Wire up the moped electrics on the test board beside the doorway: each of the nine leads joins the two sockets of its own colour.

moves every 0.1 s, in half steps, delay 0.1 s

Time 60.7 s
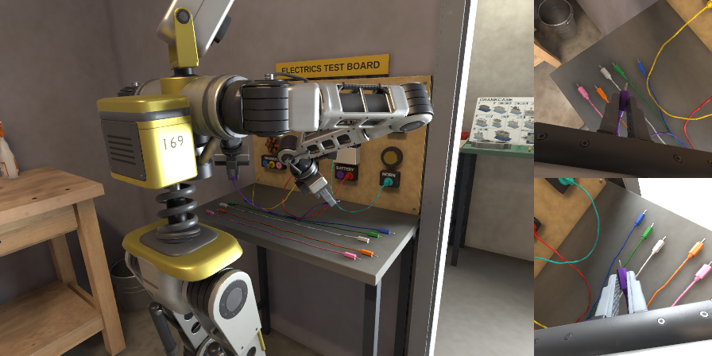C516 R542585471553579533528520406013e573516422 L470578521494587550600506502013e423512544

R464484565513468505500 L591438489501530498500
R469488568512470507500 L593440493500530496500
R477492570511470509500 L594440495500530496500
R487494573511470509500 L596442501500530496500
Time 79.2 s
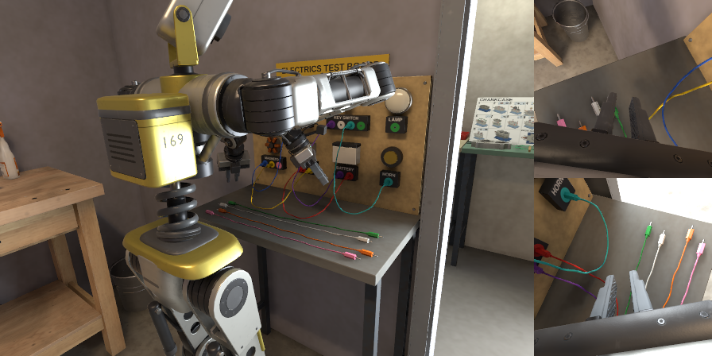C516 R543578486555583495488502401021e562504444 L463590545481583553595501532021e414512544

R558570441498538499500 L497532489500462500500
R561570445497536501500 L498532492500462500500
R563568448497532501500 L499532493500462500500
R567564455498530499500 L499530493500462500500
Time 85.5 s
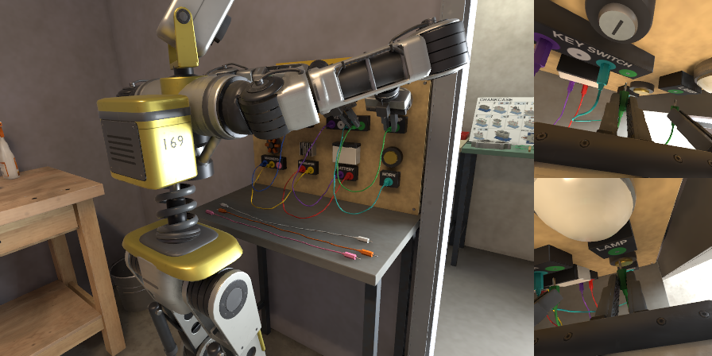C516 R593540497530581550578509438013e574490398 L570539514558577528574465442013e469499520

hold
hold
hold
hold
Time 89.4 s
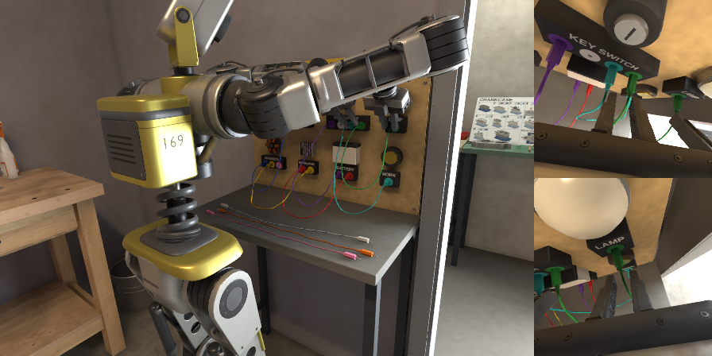C516 R590539494534581547573509432021e574489396 L566538514554578532579467448021e468497521

R444552432497526501500 L396532485500468509500
R445562435496530500500e502506485 L394538493501464510500
R448568437496532500500 L396546502503462511500
R453570441498534499500 L398554510500462512500
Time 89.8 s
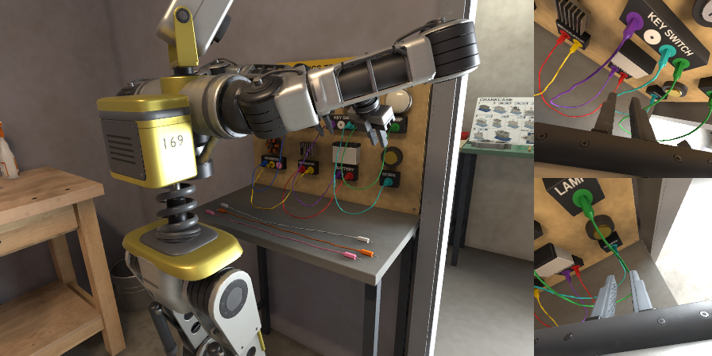C516 R578550479542582538559507419021e574492390 L545544510541580544590472468021e462495526

R459572447497536501500 L401560513500462512500
R465570453497536501500 L402562519500462512500
R471566461498536499500 L403562522500462512500
R477564467498538499500 L405562523499462511500
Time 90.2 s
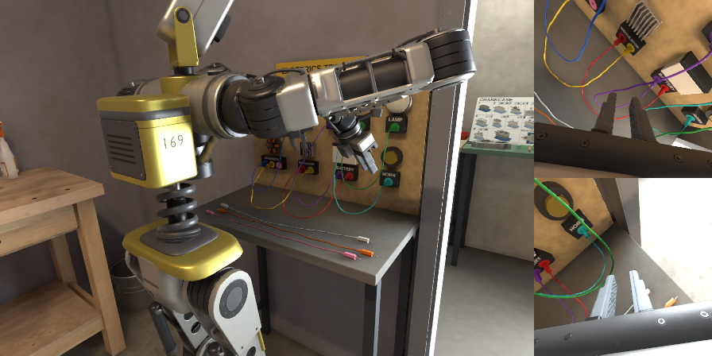C516 R569565468551583524536505407021e575495395 L523556513521582554598479494021e458498530

R481560473497538498500e502524563 L408564524500462509500
R485556478498538499500e498522561 L409564527500464509500e474522518
R489552482498536499500 L409562527500464509500e472510517
R493550487497536501500 L409560527500462509500e470520517
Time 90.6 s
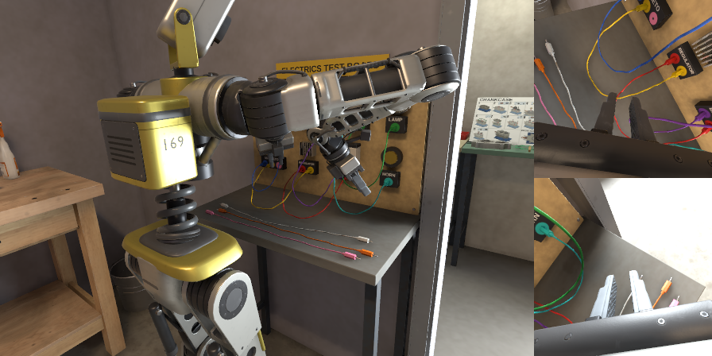C516 R565578462557582508509503400021e576501408 L503570519500582557597485521021e452504535

R496550491497536501500 L411564528498462508500e461532521
R497546494498536499500 L413562532498462508500
R496544495500534500500 L418560532498462508500
R497542496499534502500 L421558531496464507500
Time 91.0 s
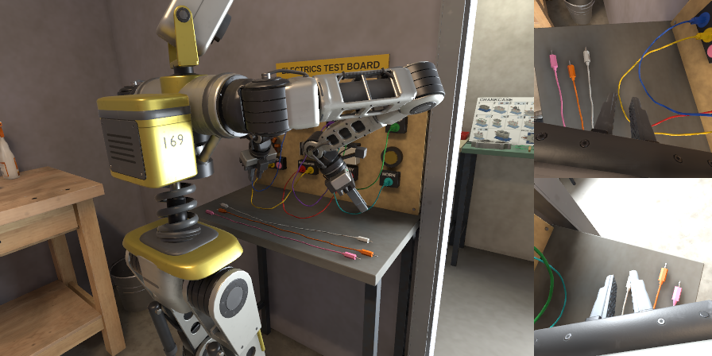C516 R564589459557582491482502402021e574508418 L483583525479582553587491548021e444510539

R499540497497532501500 L426554530497466505500
R499538497497528501500 L432550528497466505500
R500534500500526500500 L438546525497468505500
R500530500500524500500 L445540524497472505500
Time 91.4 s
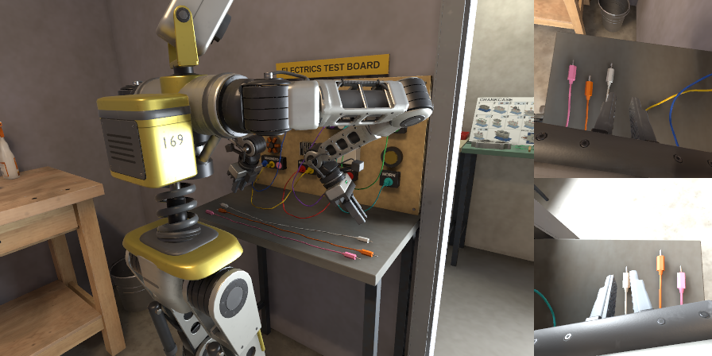C516 R563597459553582476459500409021e573515423 L467595532463582543572496570021e433517542

R500526500500520500500 L454532520496476503500
R499520502499516502500 L463526516497480501500
R499512502499512502500 L476516510499488502500
R500506500 L491508504
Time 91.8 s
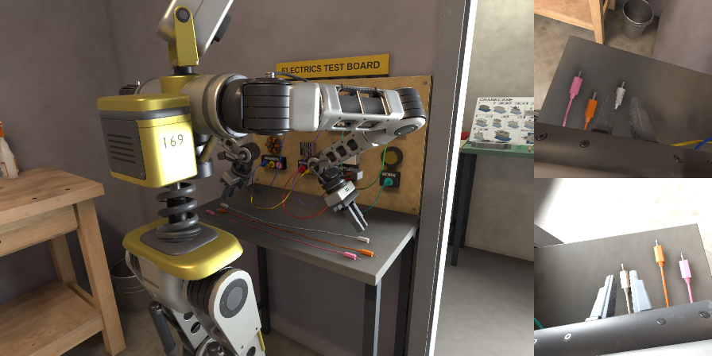C516 R563603459548582468445500417021e571519426 L457603536453582533557499582021e426520543

hold
hold
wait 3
R500498500
hold
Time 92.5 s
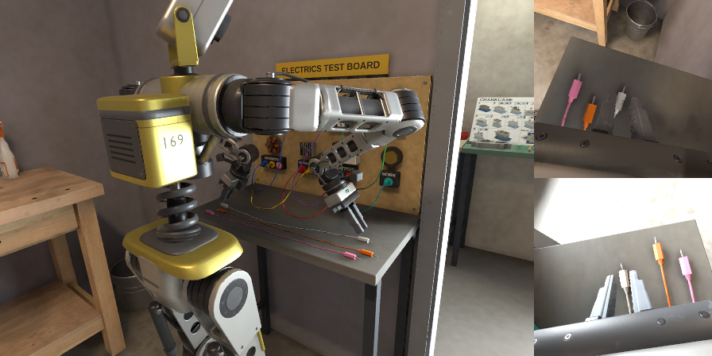C516 R563604459547582467443499418021e571520426 L456604537452582532556500583021e425521543

hold
R500502500
R504516497503500499500 L498506499500508500500
R506532497 L498512499500518500500
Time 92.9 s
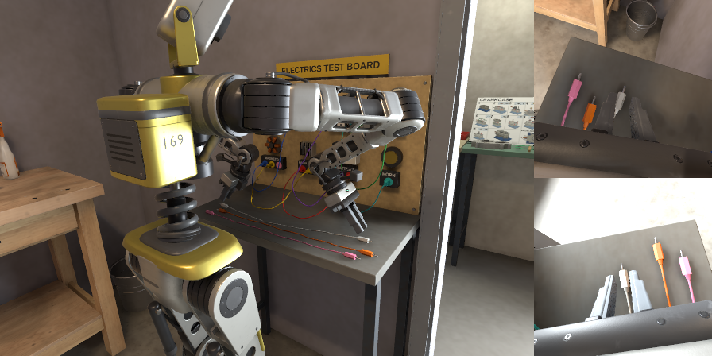C516 R563604459547582467443500418021e571520426 L456604537453582533557500582021e425521543

R506534497 L497518498498522499500
R503526499 L497524498498520499500
R500514500500502500500 L497526498500512500500
R500506500 L498522499
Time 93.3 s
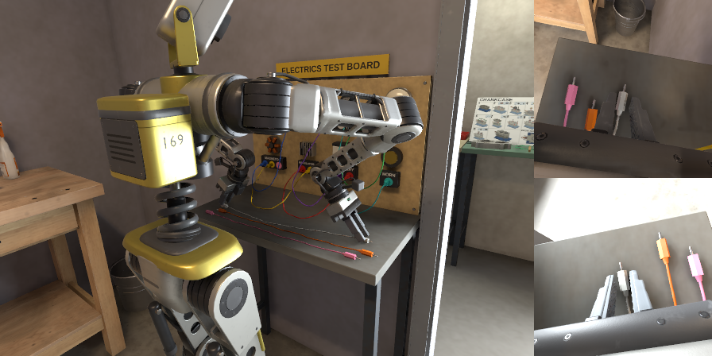C516 R564610458547582467442500418021e571523427 L455608536458582539568500573021e425522543

L500514500
hold
L500502500
R500500500500500500479 L500500500500500500479
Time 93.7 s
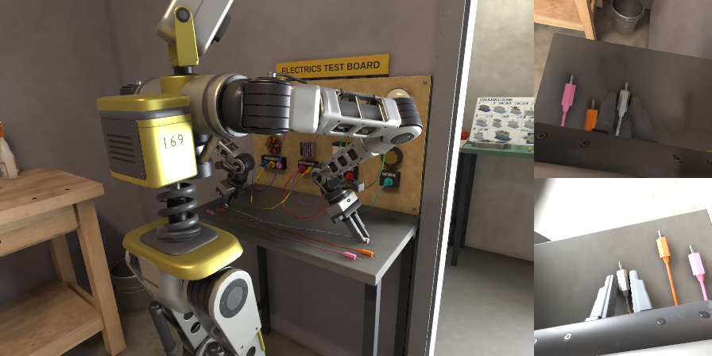C516 R564611458547582467442501419021e570524427 L455611536458582539568500573021e426524542

hold
hold
hold
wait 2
R495482509502484501500 L512484500501514498500
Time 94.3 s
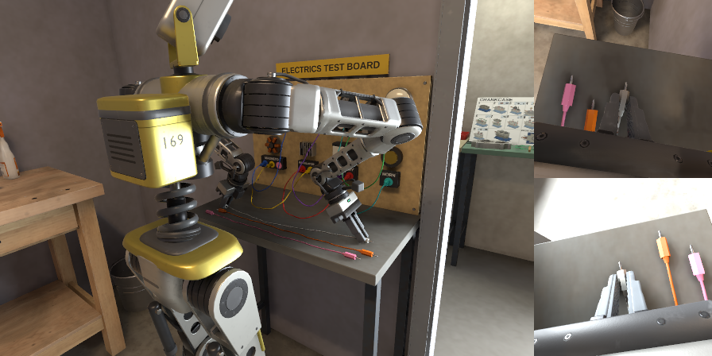C516 R564611458547582467442501419013e570524427 L455611536458582539568500573013e426524542

R491464520504468500500 L526466499501528498500
R487446527504462500500 L537448495501536498500
R484434532504462500500 L542436494501538498500
R480422539504462500500 L551426492501538498500
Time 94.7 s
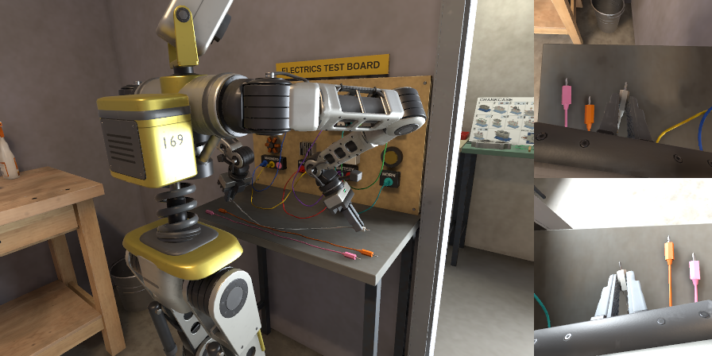C516 R562600464553583483465503406013e572516426 L462600536471582549584498554013e427517543

R478414543503462499500 L558418491501538498500
R478410547502462501500 L562412491501538498500
R477406549503462502500 L562410491501538498500
R478406552504464500500 L564412492502538497500e514438492
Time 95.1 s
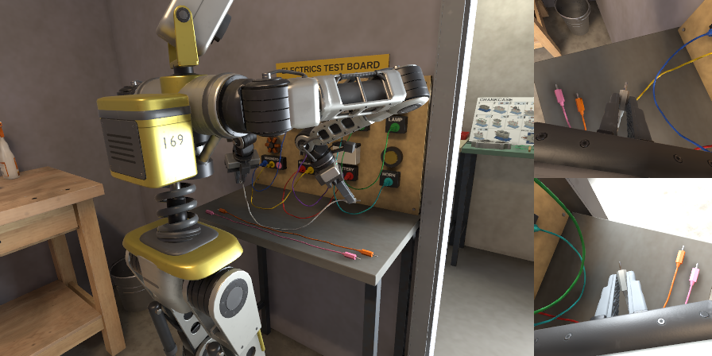C516 R558583473555584499490505401013e572507426 L473584534485582555595497531013e430509543

R480406553504464500500e493440496 L567412494502538497500
R480408556503462502500 L568412497501536498500
R483408559503462502500 L569412500501536498500
R485410563504462500500 L571416501501538498500
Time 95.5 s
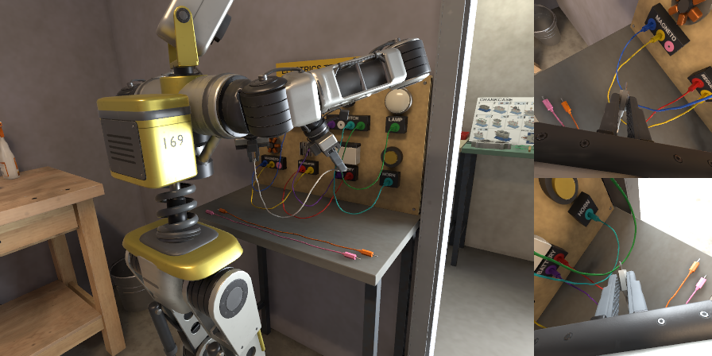C516 R553563484552584517518508402013e571495425 L488565533502582557600495503013e432496541

R488414567504462500500 L573418504501538498500
R491422570504462500500 L577422511501538498500
R495430575504462500500 L580428517501538498500
R499446580503462499500 L579442526500538500500
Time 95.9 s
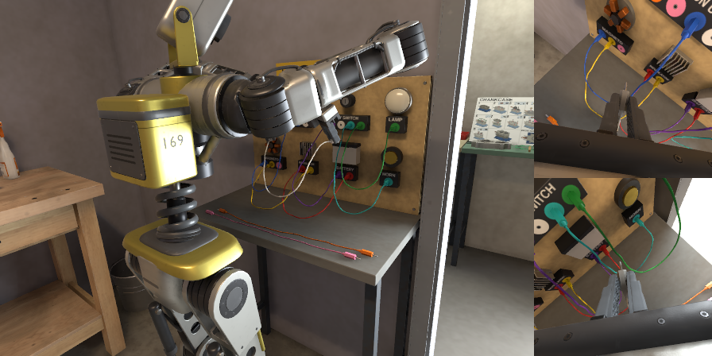C516 R551545499545583533545511411013e569487424 L504547534519581555597494475013e432487539

R507464582503462499500 L578458532502538501500
R514486581501462498500 L575476542501538503500
R521502578500462496500 L569492545502536505500
R523508566501468494500 L554500542504528505500
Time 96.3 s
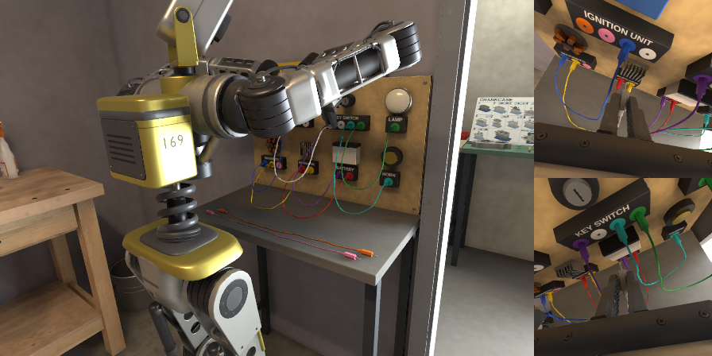C516 R553538517534583545568512428013e567487427 L521539542532582548586496449013e435486538

R524508548501476494500 L540502536504520505500
R516506525500486496500 L521502521503512504500
hold
R500500500
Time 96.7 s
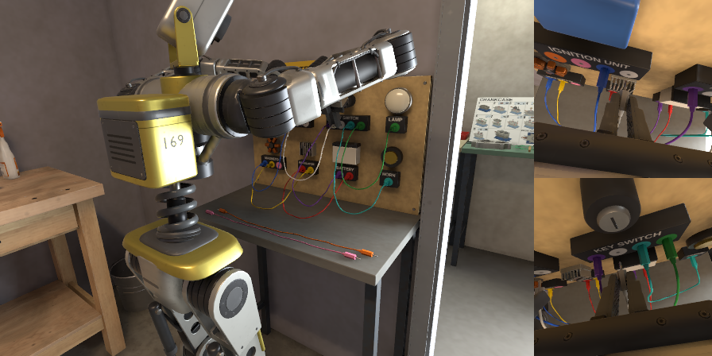C516 R557539525530581550579509439013e567490431 L528539548536582545579499438013e438488537

hold
hold
hold
L500500500
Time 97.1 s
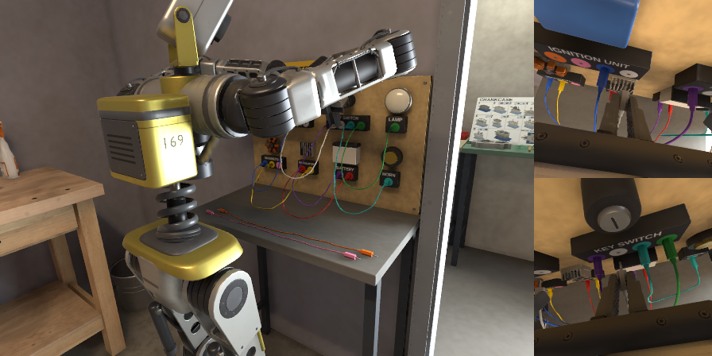C516 R557539525530581550579509439013e567490431 L528540548536582545579500438013e438488537

hold
hold
R502500501 L502500501
R507502508 L508502507
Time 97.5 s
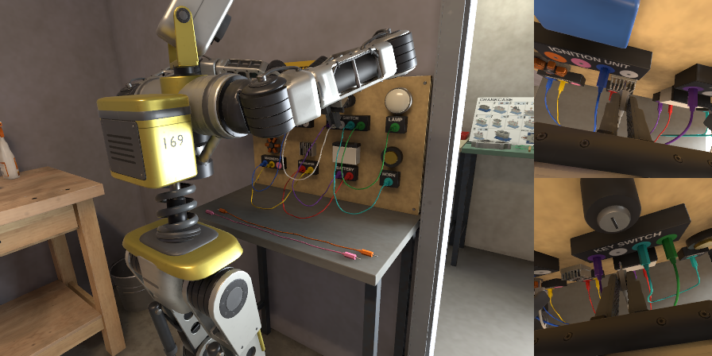C516 R557539525530581550579509439013e567490431 L528539548536582545579500438013e438488537

R511504518499502502500 L512502511
R513504518 L513502514502500501500
R512500516 L512500516
R512498516 L512500516
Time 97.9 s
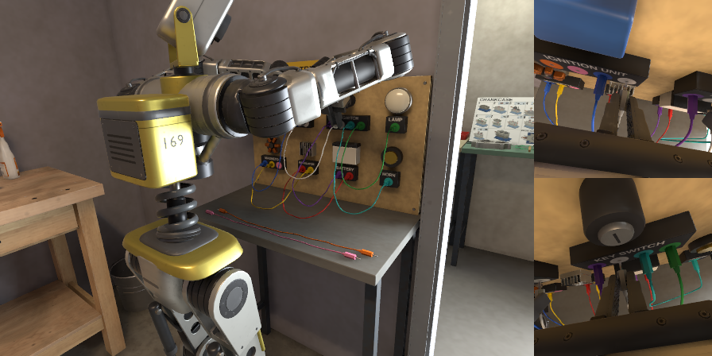C516 R559540528530582549578509438013e566491433 L531540550535582545579500438013e440489537

R515500518 L514498519
R520498525501500498500 L520500525
R523500529 L523500529
R522500526 L519500524
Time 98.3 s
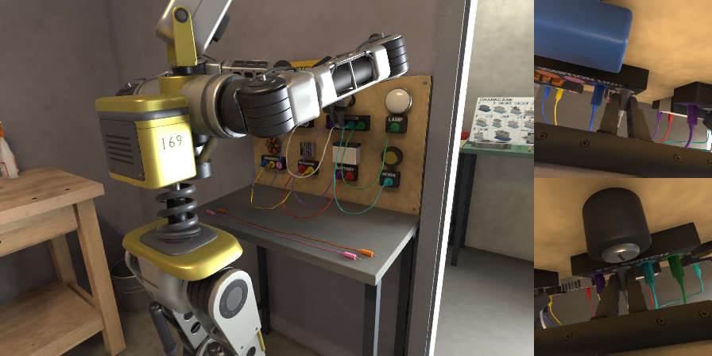C516 R561540531529583548578509438013e565492435 L533540553534583545579501438013e442490536

R516500520e496494503
R507498508 L508498511
R499498497 L498498499
R498498495 L497498496
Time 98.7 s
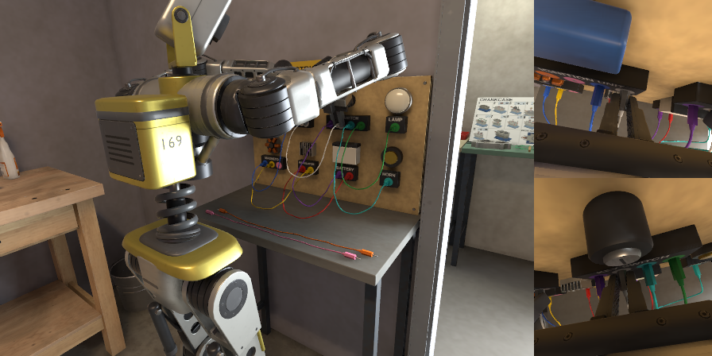C516 R561540531529582548578509438013e564491436 L533540553534583545579501438013e443490536

R497498496
hold
L498498499
R497498496500500500510 L498498499500500500510
R497498496500500500508 L498498499500500500508
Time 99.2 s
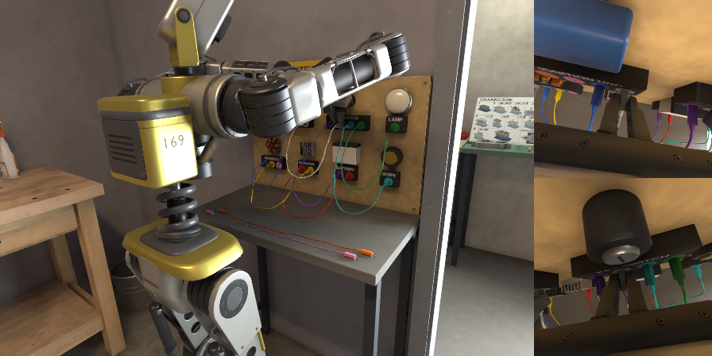C516 R561540531530582550578509438013e565490435 L533540553535582545579500438013e442490537

hold
hold
R499500497 L498500499500498500500
R493494484500506500500 L487494486498494499500
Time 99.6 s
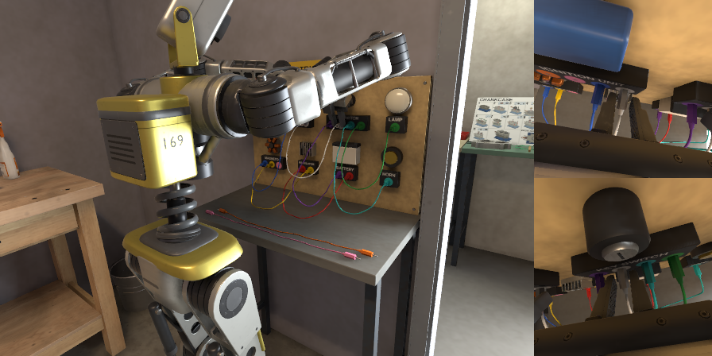C516 R561540531530582550578509438021e565490434 L532540553535582545579500438021e442489537

R485488466501514503500 L472488473499488497500e485480498
R475490447501520503500 L455490461497480496500e480476498
R470500431499526502500 L441500453497472498500
R474518419497534501500 L429518456498466499500
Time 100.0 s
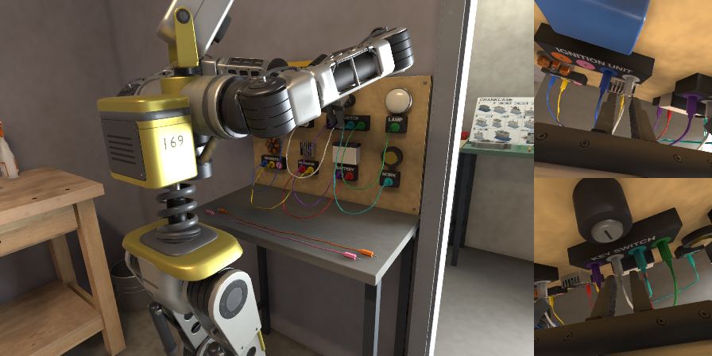C516 R558538524533582547572510432021e566488431 L527538547533582547584498446021e439486536

R484532413497538501500 L420534462500464500500
R488546411497538501500 L416548467499462502500
R492556408497538501500 L414556470499462502500
R492564408496538500500 L414564473499462502500
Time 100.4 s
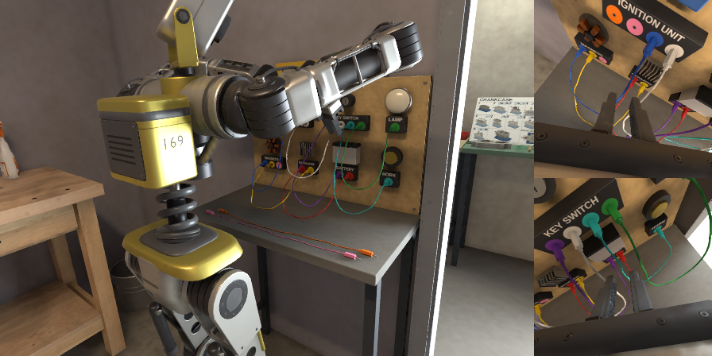C516 R553544506544582536552510415021e568487426 L510544539520582554595497469021e434485537

R492568411496538500500 L413568475499460502500
R495570415496540500500e505520503 L417570476499460502500
R495574415497540501500 L419572477500462500500
R497574416498538499500 L418574479500462500500
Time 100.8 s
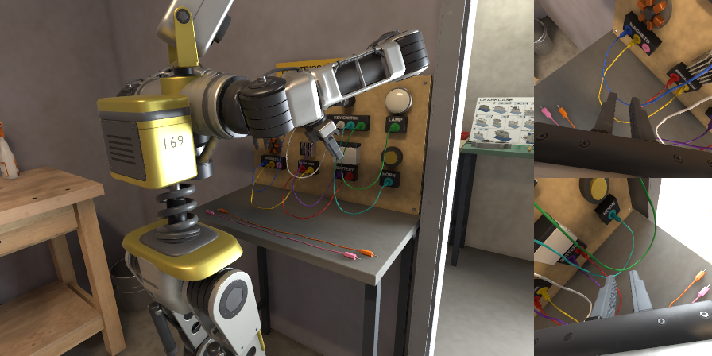C516 R551560484553583518522507403021e570493425 L489561533501582557600498501021e432493540

R497576416496538500500 L418574479499460502500
R495576419496538500500 L422574479499460502500
R496574422496538500500 L424574480499462502500e496546507
R496572425496538500500 L424574480499462502500
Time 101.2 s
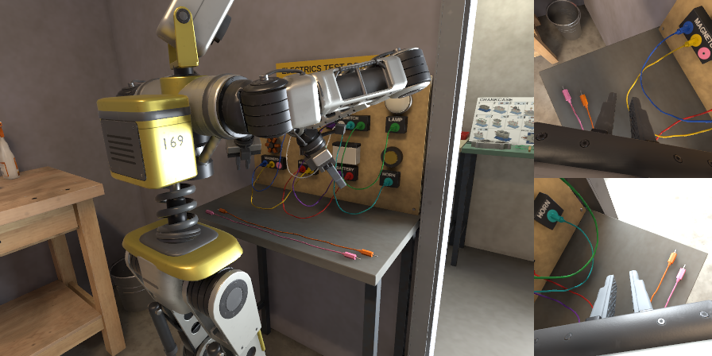C516 R551575468556583503497505400021e572501425 L474575529486582555596498527021e432501542

R495572426497538501500 L428572481500462500500
R495568431498538499500 L433568481500462500500
R495562435497538498500 L436562483499462502500
R494558442496538500500 L443558484499462502500
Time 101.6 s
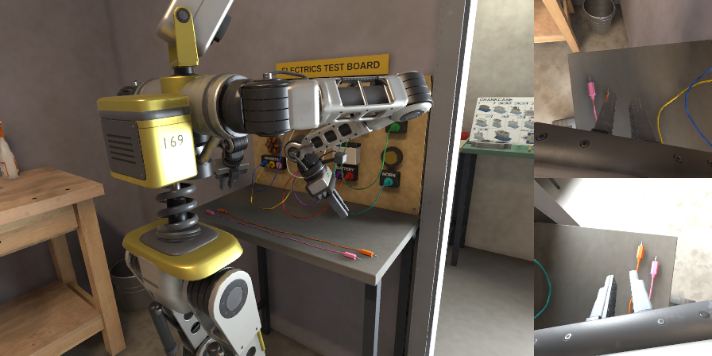C516 R550590452554583485469503405021e573512424 L458591525471582549585499553021e429512543

R495552447496538503500 L449552485499462502500
R497542457497534501500 L459542486500468500500
R495532468497526501500 L469530490500474500500
R495518484499514502500 L482516495500486500500
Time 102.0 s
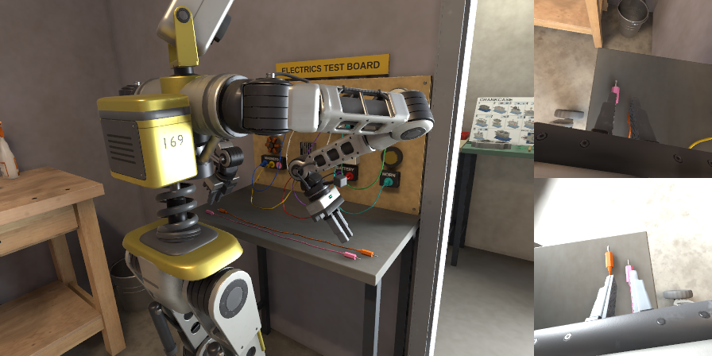C516 R549602440548582468444500417021e573521421 L447602521458582539567500574021e425521543

R498504495500506500500 L494506499
L500500500500500500500
hold
R502502501 L500502500
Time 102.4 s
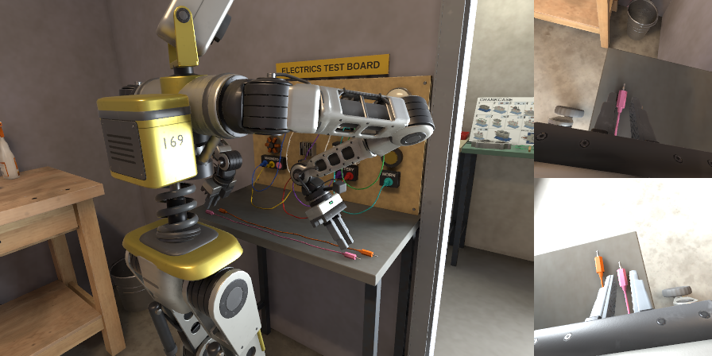C516 R548604438545582464438500421021e573523420 L444604521455582536562500578021e423522543

R507516499 L499516502
R511532497502504501500 L495530504
R508532498 L495530504
R503524499 L499524502500498500500
